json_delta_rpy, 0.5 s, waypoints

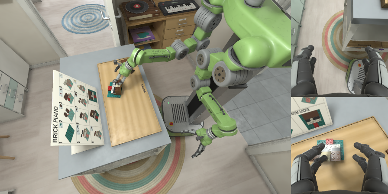R 621 -12 109, 62 -6 -78, -9 -100 1, 74, tips 18 -45 147, 18 45 147, -18 45 147, -18 -45 147. L 167 421 -10, 52 16 -84, 27 -96 -2, 126, tips 18 74 147, 18 -74 147, -18 -74 147, -18 74 147. Base. Camera 451 547 835, -2 -48 -88, -100 4 1

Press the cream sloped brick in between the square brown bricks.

{"right": {"position": {"x": -0.8, "y": 0.4, "z": -17.4}, "rotation": {"roll": 0.3, "pitch": 0.2, "yaw": 0.0}, "thumb": {"thumb_x": 0.0, "thumb_y": 0.7, "thumb_z": -0.2}, "index": {"index_x": 0.0, "index_y": -0.1, "index_z": 0.1}, "middle": {"middle_x": 0.0, "middle_y": -0.4, "middle_z": 0.3}, "ring": {"ring_x": 0.0, "ring_y": -0.8, "ring_z": 0.4}}, "left": {"position": {"x": -0.1, "y": 0.1, "z": 0.0}}}
